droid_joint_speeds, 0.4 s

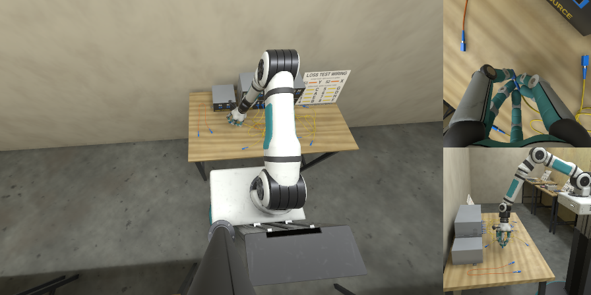R joints 3 58 97 41 27 64, 604 52 54, 7 30 -95, -24 -92 -31, 18, tips 0 -25 147, 10 -3 148, 8 10 132, -9 10 132, -9 -3 148. Torso joints 867. Base. Camera 4 182 950, 41 -3 -91, -8 -100 0

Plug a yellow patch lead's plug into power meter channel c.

[0.00, 0.00, 0.00, 0.00, 0.00, 0.00, 0.89, 0.000, 0.003, 0.000, -0.018, 0.001, -0.011, 0.008, 0.008, 0.004, -0.009, 0.008, 0.004, 0.007, -0.001, -0.008, 0.000, 0.000, 0.000, 0.000]
